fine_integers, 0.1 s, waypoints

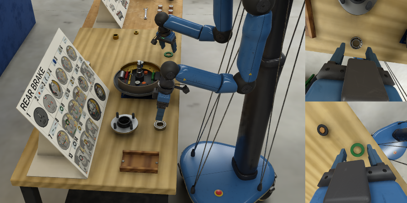R 260 -411 904, -24 -24 -94, -71 70 0, 65. L 427 175 950, 17 -4 -99, -26 -97 0, 66. Base. Camera 677 1421 2038, -13 -77 -63, -98 18 -1
25968,-41130,90423,10893,-25991,1928,6531,42720,17488,95040,30822,-4069,2653,6573,0,0,0

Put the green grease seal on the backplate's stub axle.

25976,-41179,88931,10779,-26043,1998,6531,42736,17509,95073,30821,-4068,2653,6573,28,4,-2
